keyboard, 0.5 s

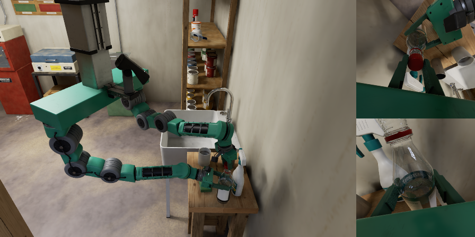R 273 924 833, 97 17 -17, -17 0 -98, 73. L 255 806 834, 22 97 11, -46 0 89, 33. Base. Camera 1059, 0 53 85, 100 -1 0

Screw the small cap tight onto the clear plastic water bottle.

R> x15 L> d7 f5 w3 x14
